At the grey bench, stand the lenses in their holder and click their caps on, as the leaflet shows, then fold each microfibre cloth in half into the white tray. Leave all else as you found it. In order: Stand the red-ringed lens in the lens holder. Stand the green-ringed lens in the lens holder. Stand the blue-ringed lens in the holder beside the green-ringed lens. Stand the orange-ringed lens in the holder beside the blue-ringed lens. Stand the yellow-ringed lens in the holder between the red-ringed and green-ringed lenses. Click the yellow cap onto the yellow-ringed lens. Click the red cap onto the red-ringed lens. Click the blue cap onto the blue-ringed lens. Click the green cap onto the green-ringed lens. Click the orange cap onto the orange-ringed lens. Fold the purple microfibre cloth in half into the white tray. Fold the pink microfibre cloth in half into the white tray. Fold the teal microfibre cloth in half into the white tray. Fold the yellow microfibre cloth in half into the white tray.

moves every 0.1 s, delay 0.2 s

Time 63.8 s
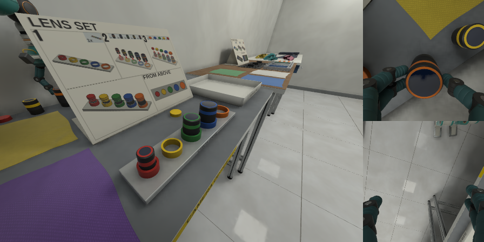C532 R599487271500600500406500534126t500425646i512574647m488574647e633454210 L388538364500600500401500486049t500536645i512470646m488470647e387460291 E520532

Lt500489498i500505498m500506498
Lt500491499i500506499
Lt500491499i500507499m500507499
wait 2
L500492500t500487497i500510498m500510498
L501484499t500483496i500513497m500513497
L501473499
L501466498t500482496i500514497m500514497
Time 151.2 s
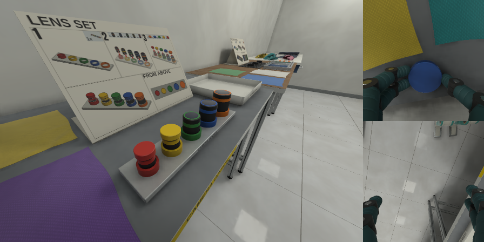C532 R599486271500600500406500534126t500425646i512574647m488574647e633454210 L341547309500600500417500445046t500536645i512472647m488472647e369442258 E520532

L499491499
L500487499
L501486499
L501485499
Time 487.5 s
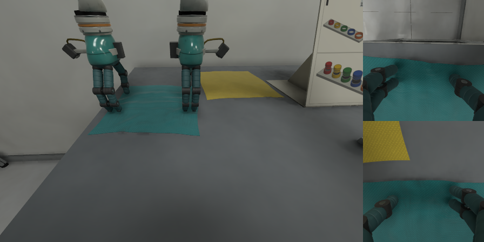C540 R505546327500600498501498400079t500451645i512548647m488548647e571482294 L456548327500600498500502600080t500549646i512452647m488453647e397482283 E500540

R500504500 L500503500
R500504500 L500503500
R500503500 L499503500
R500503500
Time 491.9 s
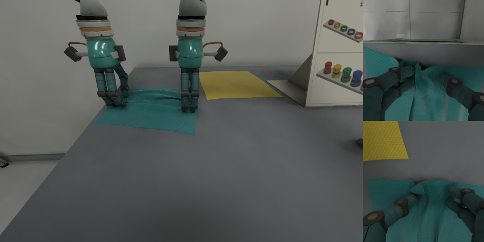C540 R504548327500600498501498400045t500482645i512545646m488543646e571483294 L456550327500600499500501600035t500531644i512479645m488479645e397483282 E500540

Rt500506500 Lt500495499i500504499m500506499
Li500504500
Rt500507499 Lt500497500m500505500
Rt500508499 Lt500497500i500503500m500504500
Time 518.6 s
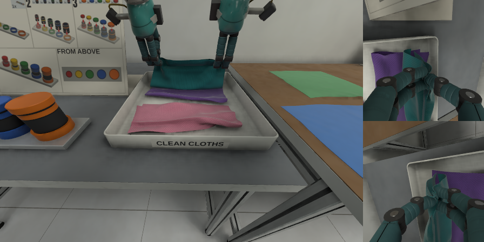C539 R530521352506590542488543410000t500510640i512524645m488523645e592467292 L482525353506590542512457590000t500512644i512498645m488499645e412471293 E500540

R500503497 L500503496500499499500
R500503497 L499503496
R500504497 L500503496
R500504496500499500500 L500503496500500501500
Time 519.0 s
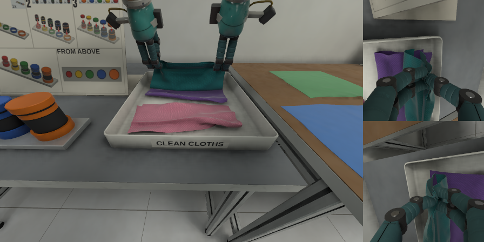C539 R530523351506590542489543410000t500510640i512524645m488523645e593467292 L482527352506590542511457590000t500512644i512498645m488499645e412472293 E500540

R500503496 L500503495
R500503496 L500503495500499500500
R500504496 L500504495
R500504496500499500500 L500504495
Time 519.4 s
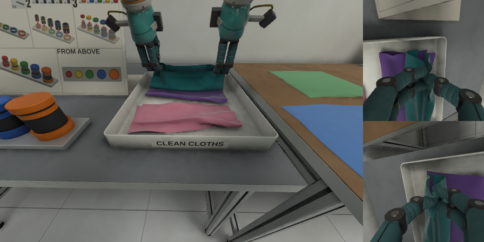C539 R530524349505590542490543410000t500510640i512524645m488523645e594468292 L482528350506590542511457590000t500512644i512498645m488499645e411473292 E500540

R500503496 L500504494
R500503495 L500504494500499500500
R499504495499499500500 L500504495
R500504496 L500503495499499500500
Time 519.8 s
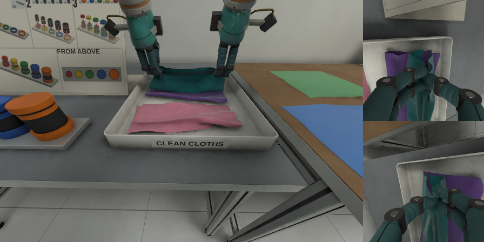C539 R530526347505590542491543410000t500510640i512524645m488523645e595469291 L482530347505590542509457590000t500512644i512498645m488499645e410474292 E500540

R500504496 L500503495
R500504496 L500504495
R500504496499499500500 L499504495
R500504496 L500504495499499500500
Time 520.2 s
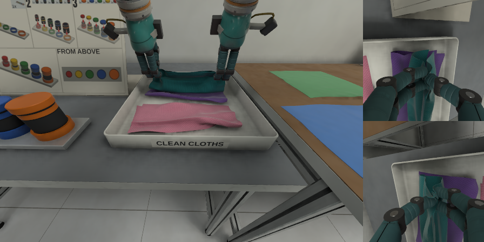C539 R530527346505591542491542410000t500510640i512524645m488523645e595470291 L482531345505591542509458590000t500512644i512498645m488499645e410475291 E500540

R500503496 L500504495
R500503496 L500503495
L500502497
hold
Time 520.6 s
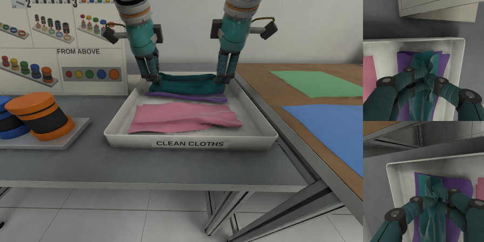C539 R530529344504591541492541409000t500510640i512524645m488523645e596471290 L481533343505591541508459591000t500512644i512498645m488499645e410476291 E500540

R500500500
hold
R500500500499500500500
R500502498 L500500498499500501500
R500503496499499501500 L500502495498499501500
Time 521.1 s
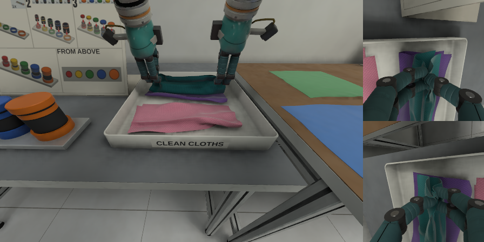C539 R530529343504591541492541409000t500510640i512524645m488523645e596471290 L481533342505591541508459591000t500512644i512498645m488499645e409476291 E500540

R500503494498499501500 L500503494
R500503494 L500503494499500500500e499498500
R500504495498499500500 L500502494498500500500
R500504495 L500502494
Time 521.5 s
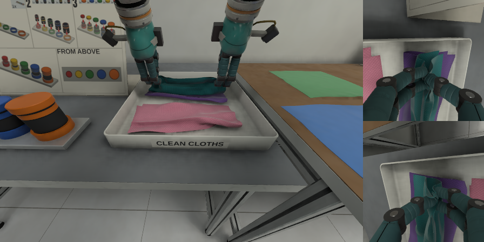C539 R530531341503592539493539408000t500510640i512524645m488523645e597472290 L481534340503592539507461592000t500512644i512498645m488499645e409476291 E500540

R500503495499500500500 L500503494498500501500
R500502495498500501500 L499502495
R500502496 L500501496499499500500
R500502496499500500500 L500502496498499500500
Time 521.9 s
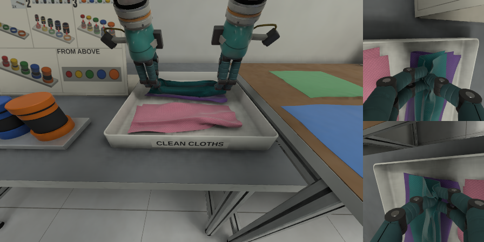C539 R530532339503593537493537407000t500510640i512524645m488523645e597472289 L481535338503593537508463593000t500512644i512498645m488499645e409476291 E500540

R500502495499500500500 L500502495
R500502496498500500500 L500502495499500500500
R500502498
hold
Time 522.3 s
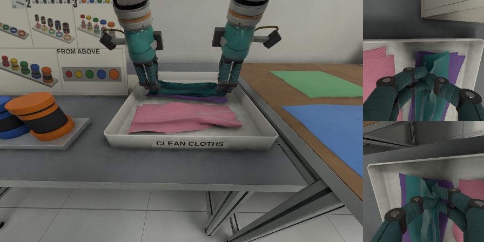C539 R530533337502594534493535406000t500510640i512524645m488523645e598473289 L481536335502594535507465593000t500512644i512498645m488499645e409476291 E500540

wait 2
Rt500499500 Lt500491496i500506497m500506497
Rt500485505i500498500m500499500 Lt500498499i500496500m500496500
Rt500474505i500500501m500501501 Lt500507501i500486501m500485501
Rt500469505m500502502 Lt500510502i500482502m500482502
Lt500510502m500484501
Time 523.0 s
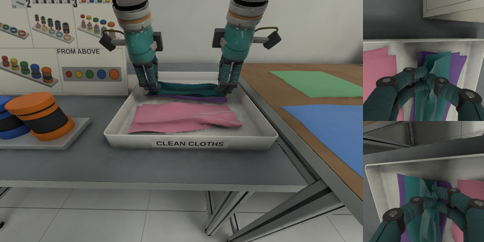C539 R530533337502594534493534406003t500503642i512523645m488523645e597473289 L481536335502594535507465594000t500512643i512496645m488497645e409476291 E500540

Rt500488500 Lm500491501
Lt500502500i500497500m500497500
Rt500497500
hold
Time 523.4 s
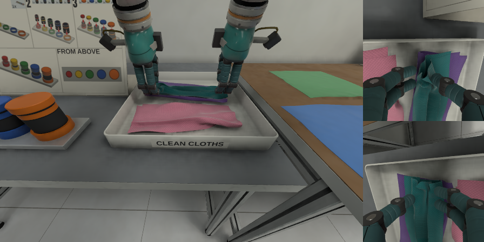C539 R530533337502594534493534406031t500476646i512524646m488525647e597473289 L481536335502594535507465594025t500522645i512480647m488480647e409476291 E500540

Rt500499500
R500500499
L500500499499500500500
R500500499
R500500498499500500500 L500500499499500500500
R500501497498500500500 L500500498
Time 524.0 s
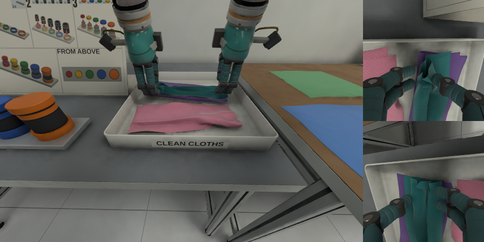C539 R530533337502594534493534406033t500474645i512525646m488525647e598473289 L481536335502594534507466594025t500522645i512480647m488480647e409476291 E500540

R500501497 L500499498498500500500
R500500497499500500500 L500500498
R500500497498500500500 L500500498499500500500
R500501496 L500500497499500501500
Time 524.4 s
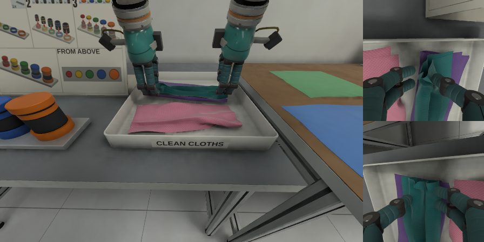C539 R530534335502595532493532406033t500474645i512525646m488525647e598473289 L481536334502595532507468595025t500522645i512480647m488480647e409476291 E500540

R500501496499500500500 L500500497498500500500
R500500496499500500500 L500500497
R500500496498500500500 L499500497499500500500
R500500496 L500499497498500500500
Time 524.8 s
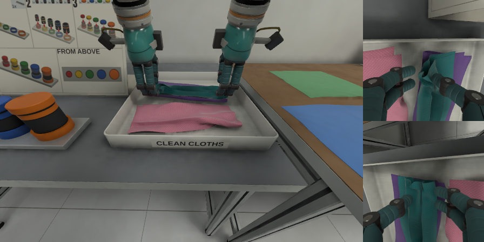C539 R530534334502595530493530405033t500474645i512525646m488525647e598473289 L481536333502595530507470595025t500522645i512480647m488480647e409476291 E500540

R500500496499500500500 L500499497
R500500496498500500500 L500500497499500500500
R500500495 L500500497499500500500
R500500495499500500500 L500499497498500500500
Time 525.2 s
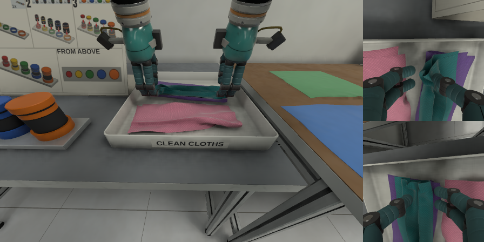C539 R530534332502596529493529404033t500474645i512525646m488525647e598473289 L481536332502596528507472596025t500522645i512480647m488480647e409476291 E500540

R500500495499500500500 L500499497
R500500496498501500500 L500499497499500500500
R500500496 L500500497499500500500
R500500495499500500500 L500500497498500500500
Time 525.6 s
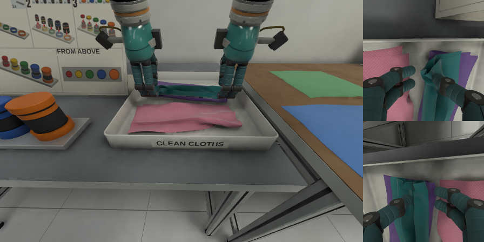C539 R530534330502596526493526404033t500474645i512525646m488525647e598473289 L481535330502597526507474596025t500522645i512480647m488480647e409476291 E500540

R500500495498500500500 L500499496
R500499495 L500498497499500500500
R500499495499500500500 L500499497499500500500
R500499495499500500500e502496500 L500499496498500500500
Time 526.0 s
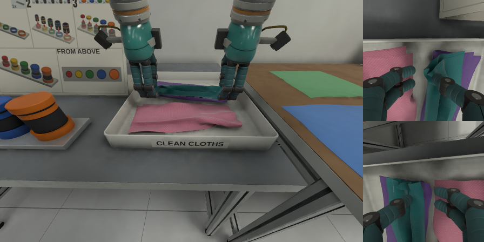C539 R530534327502597524492524403033t500474645i512525646m488525647e599473288 L481535328502597524507476597025t500522645i512480647m488480647e409476291 E500540

R500499495498500500500 L500499496
R500499495 L500499497499500500500
R500499495499500500500 L499499496499500501500
R500498495498500500500 L499498496498500501500
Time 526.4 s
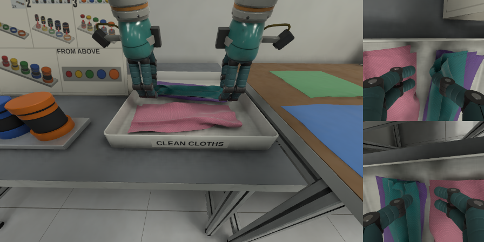C539 R530533325502598522493522403033t500474645i512525646m488525647e599471288 L481535327502598522507478597025t500522645i512480647m488480647e409476291 E500540

R500498494 L500498496
R500498494499500500500 L500499496499500500500
R500498494498500500500 L500499496498500500500
R500498495 L500498496
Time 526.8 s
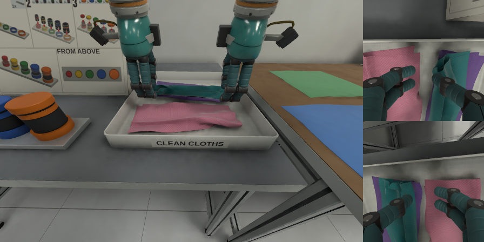C539 R530532323502598520493520402033t500474645i512525646m488525647e599471288 L481534325502598520507480598025t500522645i512480647m488480647e409475291 E500540

R500498495499500500500 L500498497499500500500
R500498496 L500498497499500500500
hold
hold
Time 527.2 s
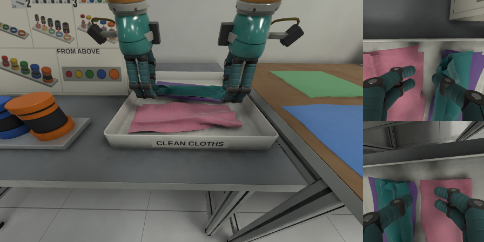C539 R530532320502598518493518402033t500474645i512525646m488525647e600471288 L481533324502598518507482598025t500522645i512480647m488480647e409475291 E500540

hold
R500496502t500505500i500496500m500495500 L500496503
R500492505 L501492506
R499491509499500500500i500496500m500495500 L502491508
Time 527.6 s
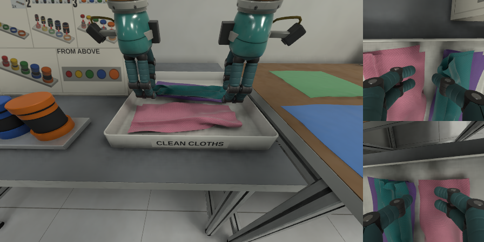C539 R530531320502598518493518402031t500475645i512524646m488524647e600470288 L481532324502598518507482598025t500522645i512480647m488480647e409474291 E500540

R499494511t500501500i500501500m500499500 L503493509499500500500
R499496513497499500500t500504499i500497500m500496499 L504496511497500500500
R498498514495499500500t500501500m500499500 L505498513495499500500
R498500516494499500500t500504499m500496499 L506499514494499500500
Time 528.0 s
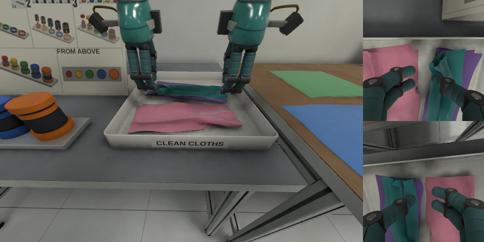C539 R529528325502599515493515401024t500480645i512521646m488520647e598469289 L482529328502599516507484599025t500522645i512480647m488480647e411473292 E500540

R498501517494498500500t500500501m500500501 L507499516494499500500
R497500518495499501500 L508500516494498500500
R497500518495499501500 L507500515495498500500
R497500518495499500500t500499500 L507500515495499501500
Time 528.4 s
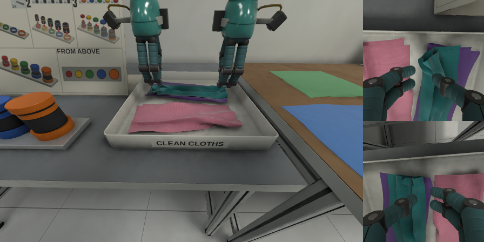C539 R528528331501600507495507400019t500482645i512518646m488518647e594469291 L485529333501600507505493600025t500522645i512480647m488480647e417472294 E500540

R497500518495499500500 L507500515495499501500
R498501517494499500500 L507500515494499500500
R498501517494499500500m500500499 L507501515494499500500
R498502515495498500500 L506502513495499500500
